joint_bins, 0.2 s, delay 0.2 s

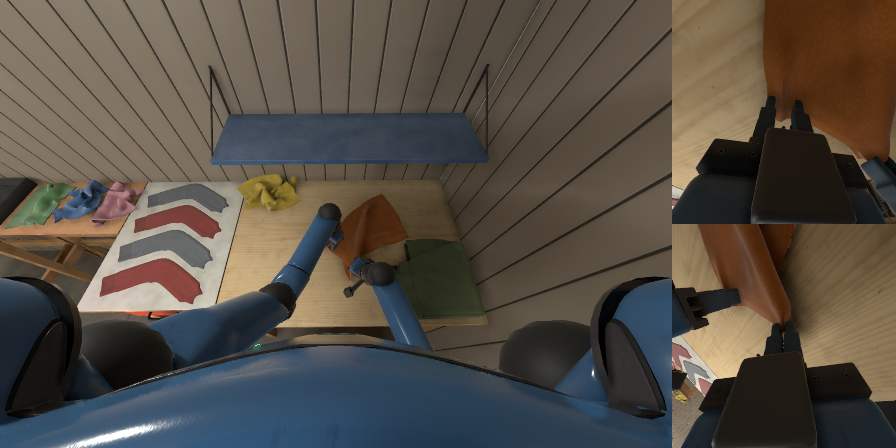R joints -22 -18 115 6 -69 55, 396 -66 53, 40 27 -88, -47 -76 -45, 7. L joints -24 21 70 0 -90 -15, 519 21 16, 0 0 -100, -63 -78 0, 25. Torso joints 717. Base. Head 0 58. Camera 99 0 848, 53 0 -85, 0 -100 0

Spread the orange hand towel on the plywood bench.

128 128 128 128 128 128 20 128 128 128 128 128 129 44 128 128 128 128 128 128
